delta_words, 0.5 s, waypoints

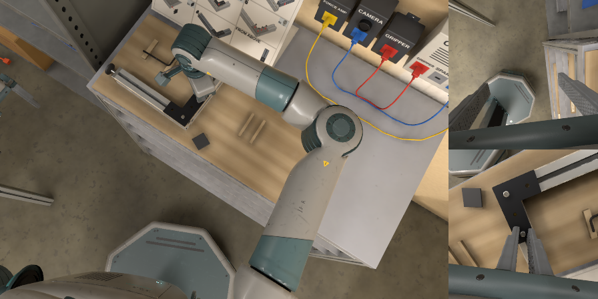R -57 950 389, 0 100 0, -41 0 91, 16. L -480 827 257, 0 100 0, 56 0 83, 128. Base. Camera 1867, 1 97 24, 100 -1 0

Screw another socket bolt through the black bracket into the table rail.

R right 0 ccw 73 L right 0 B500500500
